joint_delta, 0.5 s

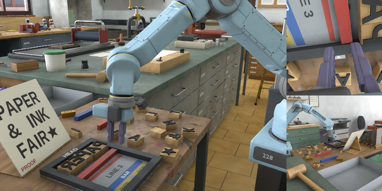R joints 46 45 16 85 -21 54 -57, 563 -336 56, 14 4 -99, 22 -97 0, 22. Torso joints 489. Base. Camera 1044 132 388, -74 -60 -30, -63 78 0

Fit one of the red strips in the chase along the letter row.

R485527490479493495510500 B500500500
